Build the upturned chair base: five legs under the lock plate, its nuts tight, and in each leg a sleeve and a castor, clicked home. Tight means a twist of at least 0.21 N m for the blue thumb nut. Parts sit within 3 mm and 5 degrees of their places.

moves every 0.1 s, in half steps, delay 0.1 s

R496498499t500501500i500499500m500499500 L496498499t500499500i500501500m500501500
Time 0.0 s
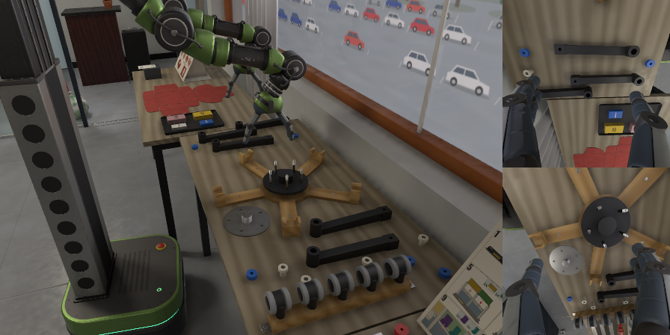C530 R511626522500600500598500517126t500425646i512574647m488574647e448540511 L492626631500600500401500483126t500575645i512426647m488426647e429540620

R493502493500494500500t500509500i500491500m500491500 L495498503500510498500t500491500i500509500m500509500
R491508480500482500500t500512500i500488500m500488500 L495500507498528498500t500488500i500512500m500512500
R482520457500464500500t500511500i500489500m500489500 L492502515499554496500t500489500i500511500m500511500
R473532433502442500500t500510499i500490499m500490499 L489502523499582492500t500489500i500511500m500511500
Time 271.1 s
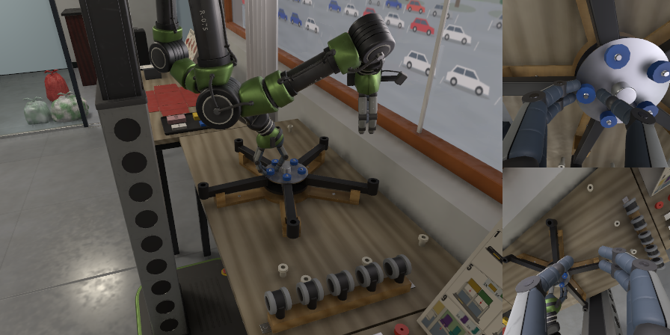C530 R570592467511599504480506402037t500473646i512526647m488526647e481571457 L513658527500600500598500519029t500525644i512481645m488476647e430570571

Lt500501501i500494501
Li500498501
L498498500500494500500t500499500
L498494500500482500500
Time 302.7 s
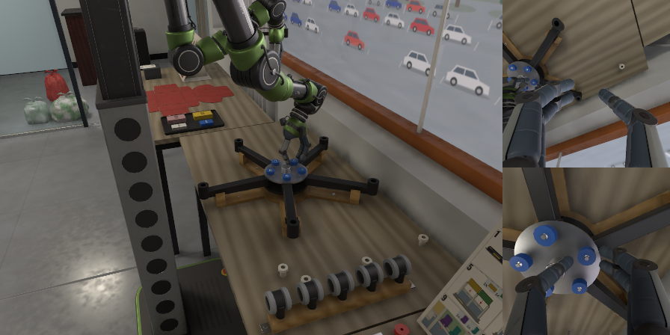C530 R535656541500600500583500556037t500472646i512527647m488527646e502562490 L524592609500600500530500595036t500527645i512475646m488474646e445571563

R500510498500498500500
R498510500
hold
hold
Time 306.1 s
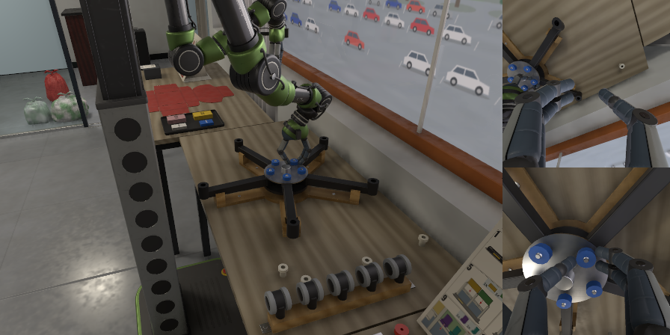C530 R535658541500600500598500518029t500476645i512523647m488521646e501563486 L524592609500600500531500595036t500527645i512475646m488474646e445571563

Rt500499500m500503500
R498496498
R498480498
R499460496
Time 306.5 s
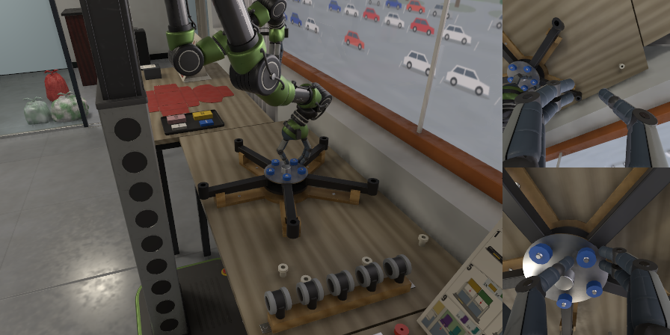C530 R535658541500600500598500518036t500473645i512526647m488526647e501563486 L524592609500600500531500595036t500527645i512475646m488474646e445571563

R494444487500510500500
R488440472500522498500
R478458442500544498500
R470482417500562500500
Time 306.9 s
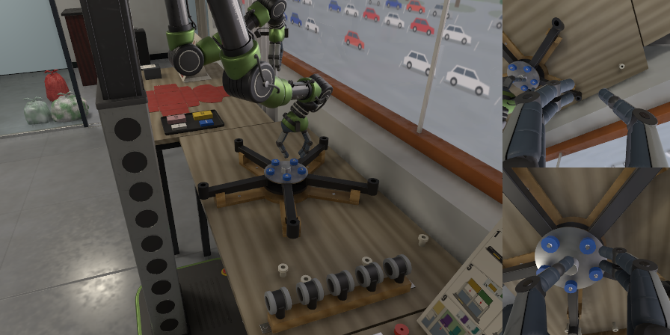C530 R534649538501600500599499510037t500473645i512527647m488526647e497566480 L524592609500600500531500595036t500527645i512475646m488474646e445571563

R464506400502574500500
R463522397500576502500
R468526416500562500500
R477522440500546500500
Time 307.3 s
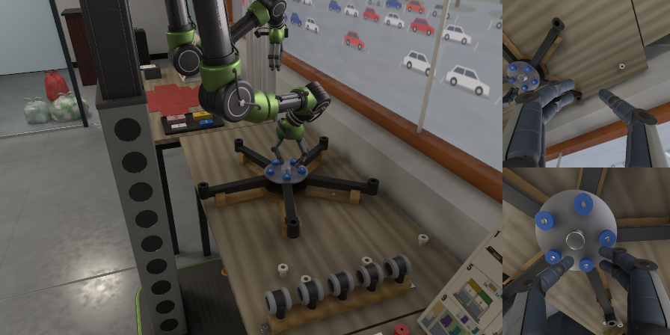C530 R528650522500600500595500468037t500473645i512527647m488526647e484571464 L524592609500600500531500595036t500527645i512475646m488474646e445571563

R487512468500526500500
R494506485
hold
hold
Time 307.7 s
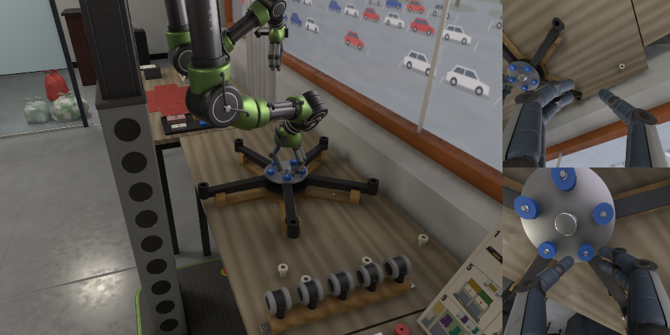C530 R526652516500600500589500454037t500473645i512527647m488526647e477571458 L524592609500600500531500595036t500527645i512475646m488474646e445571564

hold
hold
R496510499t500499500
R494522499
R496530499
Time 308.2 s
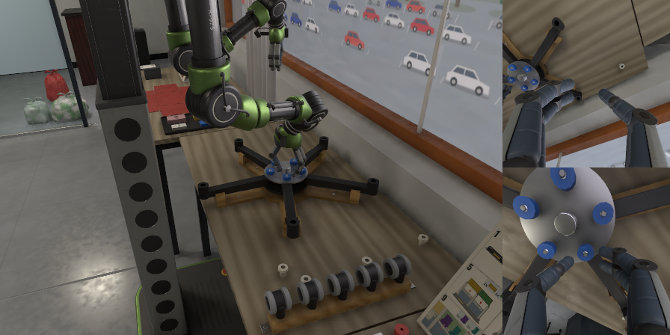C530 R526653516500600500589500454037t500473645i512527647m488526647e477571458 L524592609500600500531500595036t500527645i512475646m488474646e445571564

R496530499
R498520500
hold
hold
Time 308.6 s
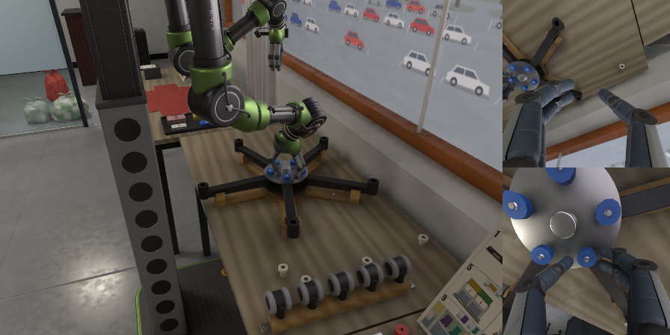C530 R526658516500600500589500454037t500472645i512527647m488526647e478571458 L524592609500600500531500595036t500527645i512475646m488474646e445571564

R500500498
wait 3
Rt500504500i500496500m500496500
Rt500508500i500493500m500493500
Rt500509497i500493498m500493498
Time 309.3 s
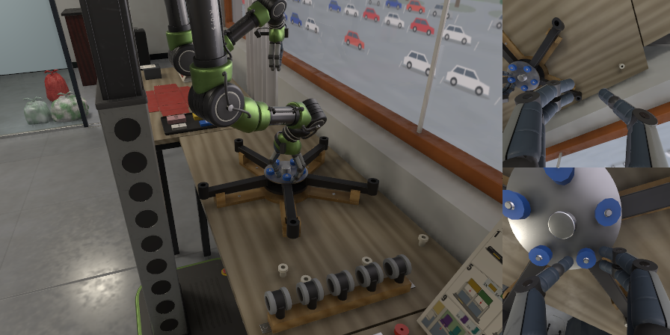C530 R526658516500600500589500454036t500473645i512526647m488526647e478571459 L524592609500600500531500595036t500527645i512475646m488474646e445571563

Rt500502500i500497500m500498500
Ri500496500m500496500
Rt500497501
Ri500496500
Rt500510497i500493498m500494498
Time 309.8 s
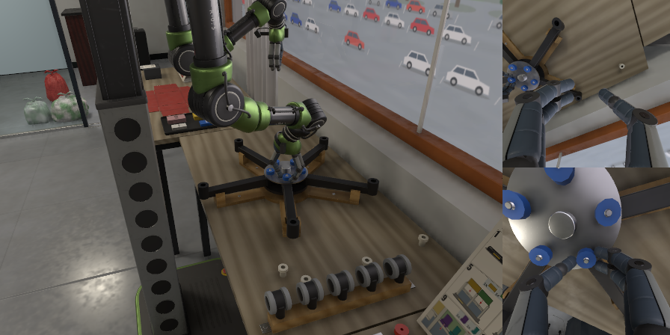C530 R526658516500600500589500454025t500477645i512519647m488518646e478571459 L524592609500600500531500595036t500527645i512475646m488474646e445571564

Rt500524490i500483493m500485494
Rt500534482i500474488m500476489
R498498500500502500500t500528485i500476489m500481491
R498498500500518500500t500526487m500483493
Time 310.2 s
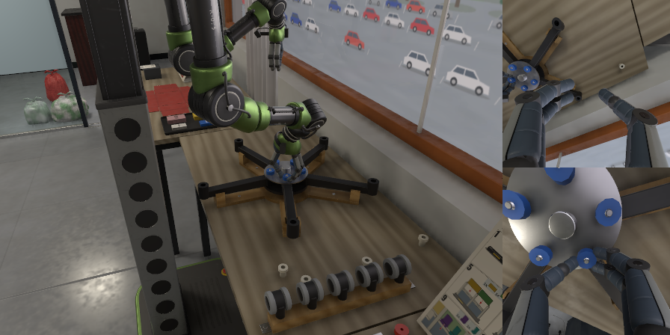C530 R526658516500600500589500454017t500482644i512518646m488514645e478571459 L524592609500600500531500595036t500527645i512475646m488474646e445571564

R498498500500536500500t500521491i500481492m500487495
R498498500500566500500t500523489i500478491m500484493
R498498500500588500500t500526486i500476489m500482491
R500498502502594500500t500528486i500476489m500481491
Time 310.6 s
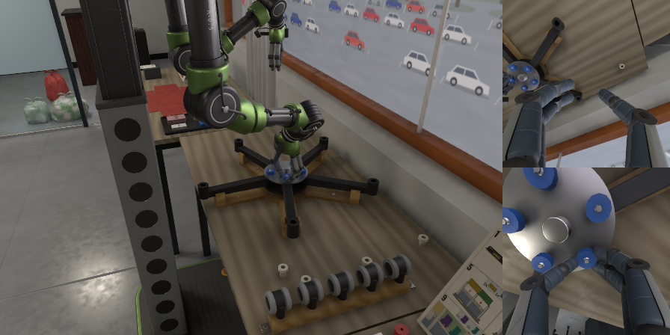C530 R526658516500600499574499433017t500482643i512517646m488514645e475571457 L524592609500600500531500595036t500527645i512475646m488474646e445571563

R502496502502584498500t500527486i500475489m500484493
R504496503502558498500i500474488m500488495
Rm500491496
hold
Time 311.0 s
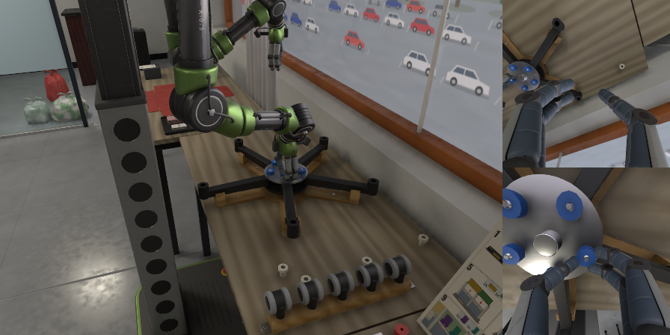C530 R525658516500600499540499408014t500483643i512518646m488508643e469571452 L524592609500600500530500595036t500527645i512475646m488474646e445571564

Rt500525487i500474488
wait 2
Rt500513495i500486495m500496498
Rt500501500i500499500m500499500
Rt500499500i500501500m500501500
R506498501500504500500t500498500i500502500m500502500
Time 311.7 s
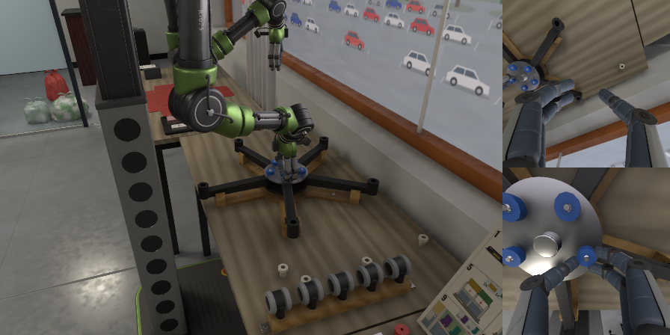C530 R525658516500600500538500407016t500482643i512519646m488509643e468571451 L524592609500600500531500595036t500527645i512475646m488474646e445571564

Rt500497500i500503500m500503500
Rt500495500i500505500m500511501
Rt500493501i500505500m500515502
R502498500t500493501m500517503
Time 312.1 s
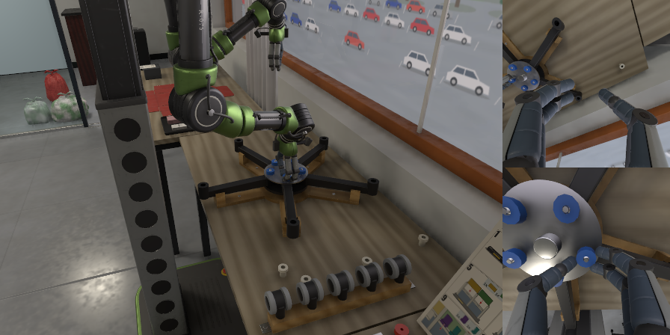C530 R525658516500600500536500407024t500477644i512523646m488513644e468571451 L524592609500600500531500595036t500527645i512475646m488474646e445571564

Rt500498501m500510502
Rm500503501
R496490499
R498472500m500498500
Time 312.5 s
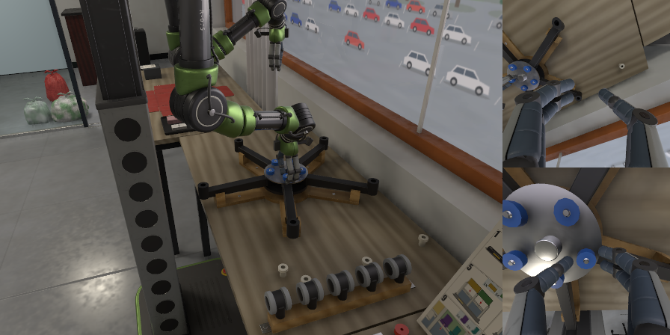C530 R526658516500600500536500407038t500472645i512526646m488528646e468571451 L524592609500600500531500595036t500527645i512475646m488474646e445571564

R502454502500492500500
R511442506500478500500
R524448516500456500500
R541470526500428500500
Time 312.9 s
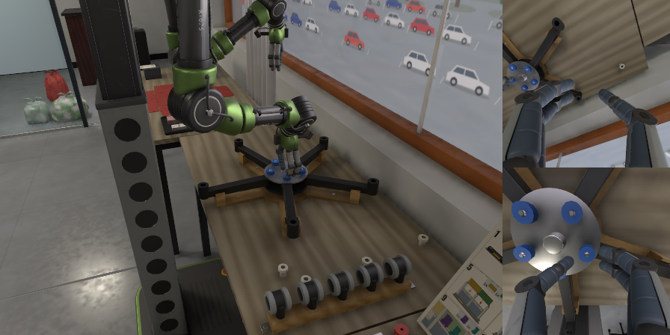C530 R526652517500600500541500409036t500473645i512526646m488526646e468571451 L524592609500600500531500595036t500527645i512475646m488474646e445571563

R554496534500408500500
R557514537500400500500
R547520535502410500500
R534520527502430502500
